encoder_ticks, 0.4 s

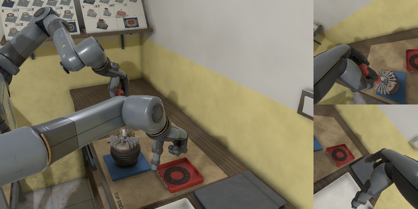R joints 108 114 -107 129 94 -46 16, 517 -340 284, 0 1 -100, 94 35 0, 71, tips 17 -13 122, 29 105 124, 6 43 74, -13 40 66. L joints 122 46 -90 119 93 -96 129, 489 -13 352, 0 -1 -100, -81 -59 1, 38, tips 17 -19 123, 26 -74 125, 6 -74 124, -13 -40 66. Torso joints 720. Base. Camera 223 -862 738, 40 81 -43, 89 -45 -2
3278,3340,827,3512,3120,1520,2229,71,17,-13,122,29,105,124,6,43,74,-13,40,66,3435,2572,1027,3396,3104,959,3515,38,17,-19,123,26,-74,125,6,-74,124,-13,-40,66,720,0,0,2048

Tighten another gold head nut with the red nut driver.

3279,3338,828,3515,3116,1518,2235,71,17,-13,122,29,105,124,6,43,75,-13,40,66,3524,2480,949,3282,3274,913,3693,18,18,-34,122,26,-65,124,6,-66,123,-13,-40,63,720,0,0,2048
